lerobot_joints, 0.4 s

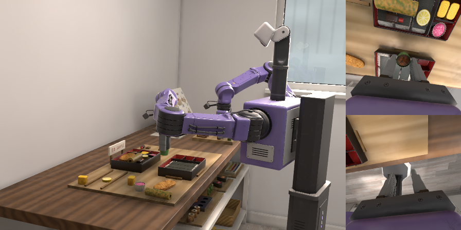R joints 138 41 60 131 96 86 37, 342 -109 134, 0 0 -100, 24 -97 0, 42. L joints 97 54 92 112 -45 -117 -69, 464 197 112, 0 0 -100, 23 -97 0, 38. Torso joints 670. Base. Camera -484 1596 542, 54 -83 -17, -83 -55 4
{"right_j1.pos": 138.1, "right_j2.pos": 40.6, "right_j3.pos": 59.8, "right_j4.pos": 131.1, "right_j5.pos": 95.5, "right_j6.pos": 85.8, "right_j7.pos": 37.3, "right_grip.pos": 45, "left_j1.pos": 96.6, "left_j2.pos": 54.0, "left_j3.pos": 91.6, "left_j4.pos": 111.8, "left_j5.pos": -45.0, "left_j6.pos": -116.8, "left_j7.pos": -69.4, "left_grip.pos": 40, "t1.pos": 670.4, "forward.pos": 0.0, "left.pos": 0.0, "turn_left.pos": 0.0}

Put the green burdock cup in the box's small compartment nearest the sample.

{"right_j1.pos": 138.3, "right_j2.pos": 40.5, "right_j3.pos": 60.0, "right_j4.pos": 131.0, "right_j5.pos": 95.8, "right_j6.pos": 86.0, "right_j7.pos": 37.2, "right_grip.pos": 45, "left_j1.pos": 98.2, "left_j2.pos": 40.0, "left_j3.pos": 88.8, "left_j4.pos": 109.6, "left_j5.pos": -46.0, "left_j6.pos": -111.8, "left_j7.pos": -60.0, "left_grip.pos": 40, "t1.pos": 668.1, "forward.pos": 0.0, "left.pos": 0.0, "turn_left.pos": 0.0}
